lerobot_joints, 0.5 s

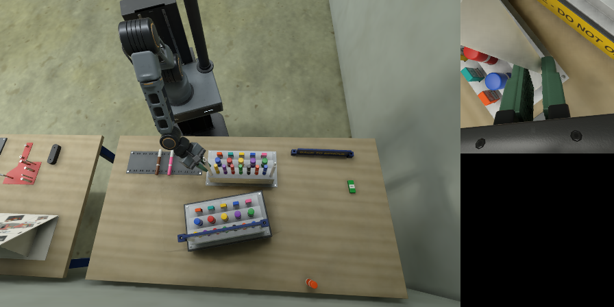R joints 7 19 130 94 32 -134, 492 48 1029, 51 47 -72, 67 -74 0, 13. Torso joints 590. Base. Camera 834 122 1934, -38 4 -92, 26 96 -6
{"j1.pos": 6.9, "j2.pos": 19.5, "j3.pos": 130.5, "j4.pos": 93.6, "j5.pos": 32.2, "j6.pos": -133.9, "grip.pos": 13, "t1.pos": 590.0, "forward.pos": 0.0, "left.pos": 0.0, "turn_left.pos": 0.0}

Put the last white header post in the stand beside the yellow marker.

{"j1.pos": 6.9, "j2.pos": 20.6, "j3.pos": 130.5, "j4.pos": 95.4, "j5.pos": 32.3, "j6.pos": -136.0, "grip.pos": 0, "t1.pos": 590.0, "forward.pos": 0.1, "left.pos": 0.0, "turn_left.pos": 0.0}
